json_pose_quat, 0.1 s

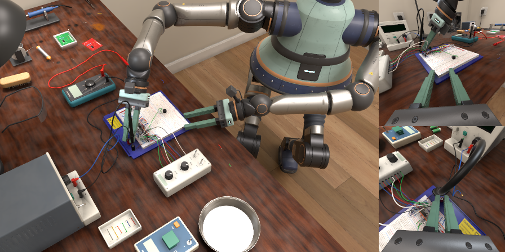R 528 -537 34, 66 -3 -75, -5 -100 0, 10. L 418 -379 20, 22 -94 -28, -97 -23 0, 36. Camera 1093 -276 817, -63 -9 -77, -17 98 2
{"right": {"position": [0.528, -0.537, 0.034], "rotation": [0.010, 0.935, -0.021, 0.353], "gripper": 0.010}, "left": {"position": [0.418, -0.379, 0.020], "rotation": [0.374, 0.627, -0.496, 0.470], "gripper": 0.036}}

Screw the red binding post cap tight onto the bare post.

{"right": {"position": [0.529, -0.536, 0.033], "rotation": [0.008, 0.936, -0.020, 0.352], "gripper": 0.008}, "left": {"position": [0.419, -0.377, 0.006], "rotation": [0.364, 0.641, -0.499, 0.457]}}
